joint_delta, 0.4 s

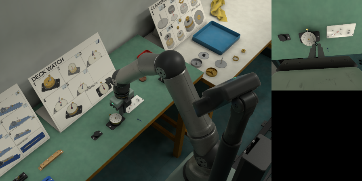R joints -3 27 -6 114 4 39 -4, 504 -11 929, 0 0 -100, -1 -100 0, 7. Torso joints 538. Camera -234 702 2218, 45 -49 -74, -74 -67 0

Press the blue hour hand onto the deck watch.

R431523462479536500700493
